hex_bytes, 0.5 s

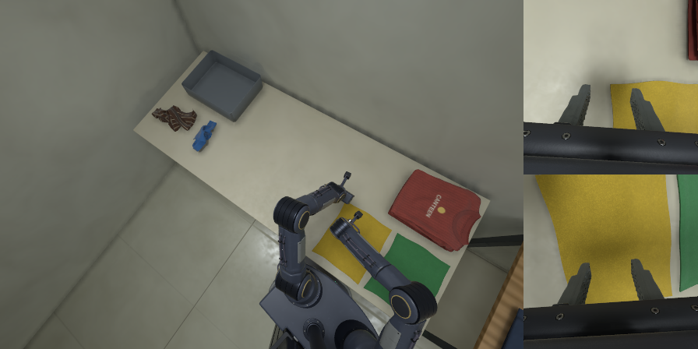R 248 1194 88, 31 95 0, 72 -23 -65, 50. L 250 1195 276, 38 90 19, 74 -18 -65, 50. Base. Camera 1341, -12 94 31, 99 13 0

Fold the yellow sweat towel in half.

81F9968CE821710C0C8BF6608BB7DF7936B6C0C8C2800800800
